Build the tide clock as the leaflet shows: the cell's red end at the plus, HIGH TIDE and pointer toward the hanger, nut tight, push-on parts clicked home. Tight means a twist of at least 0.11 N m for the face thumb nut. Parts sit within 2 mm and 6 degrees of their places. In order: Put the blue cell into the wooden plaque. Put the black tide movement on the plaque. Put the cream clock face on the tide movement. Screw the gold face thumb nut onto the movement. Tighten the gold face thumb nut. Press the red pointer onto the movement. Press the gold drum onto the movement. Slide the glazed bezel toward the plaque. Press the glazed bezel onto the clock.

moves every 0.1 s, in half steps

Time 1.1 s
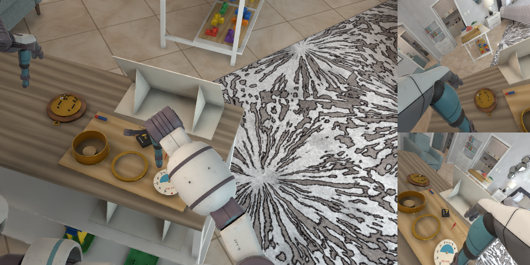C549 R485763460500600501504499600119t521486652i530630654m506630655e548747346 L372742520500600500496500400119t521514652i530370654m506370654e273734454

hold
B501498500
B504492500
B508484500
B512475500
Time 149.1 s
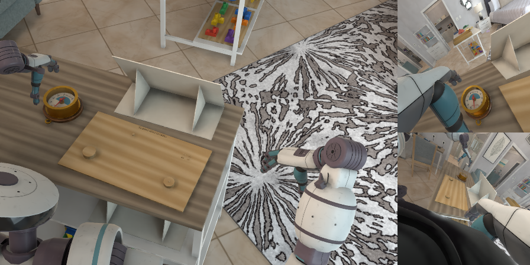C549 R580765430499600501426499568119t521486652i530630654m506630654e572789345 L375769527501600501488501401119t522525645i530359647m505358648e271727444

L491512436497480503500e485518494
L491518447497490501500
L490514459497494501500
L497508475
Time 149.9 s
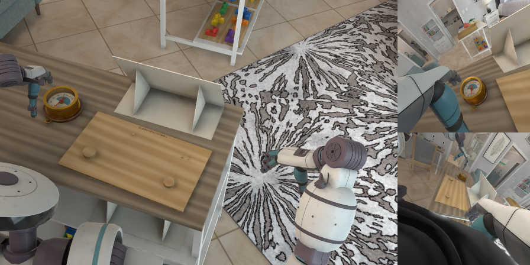C549 R580765431499600501426499568119t521486652i530630654m506630654e572789345 L374772516500600500495500400119t522525645i530359647m506358648e267730442

hold
hold
hold
hold
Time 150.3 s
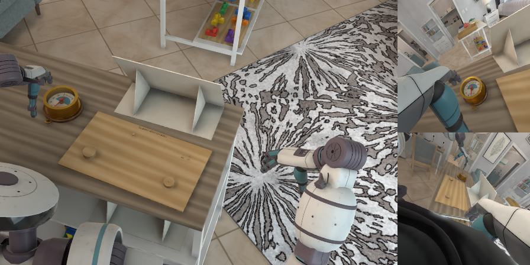C549 R580765430499600501426499568119t521486652i530630654m506630654e572789345 L374772516500600500495500400119t522525645i530359647m506358648e267730442

hold
hold
hold
hold
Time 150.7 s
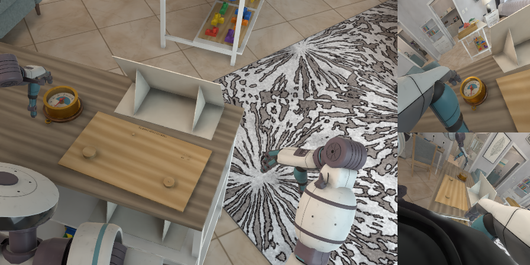C549 R580765430499600501426499568119t521486652i530630654m506630654e572789345 L374772516500600500495500400119t522525645i530359647m506358648e268730442

done
